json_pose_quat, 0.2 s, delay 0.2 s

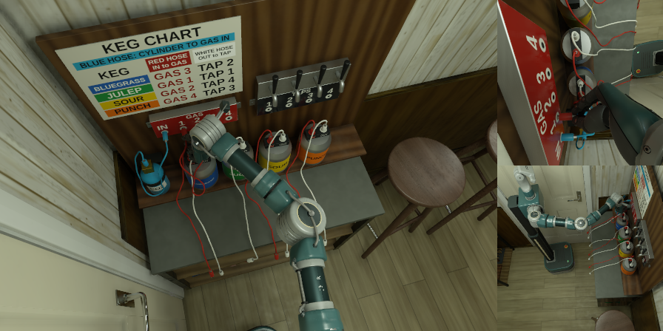R 785 -82 1123, 70 51 -50, -35 -36 -86, 2, tips 15 36 125, 24 51 126, 6 55 126, -10 40 66, -21 39 60. Base. Camera 227 -66 2057, 39 -16 -91, -37 -93 0
{"arm": {"position": [0.785, -0.082, 1.123], "rotation": [0.437, -0.788, 0.358, -0.244], "gripper": 0.002, "thumb": [0.015, 0.036, 0.125], "index": [0.024, 0.051, 0.126], "middle": [0.006, 0.055, 0.126], "ring": [-0.010, 0.040, 0.066], "little": [-0.021, 0.039, 0.060]}, "base": [0.000, 0.000, 0.000]}

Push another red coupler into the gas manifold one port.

{"arm": {"position": [0.793, -0.081, 1.123], "rotation": [0.436, -0.787, 0.362, -0.245], "gripper": 0.000, "thumb": [0.016, 0.046, 0.122], "index": [0.022, 0.046, 0.124], "middle": [0.006, 0.048, 0.123], "ring": [-0.010, 0.041, 0.064], "little": [-0.022, 0.039, 0.059]}}
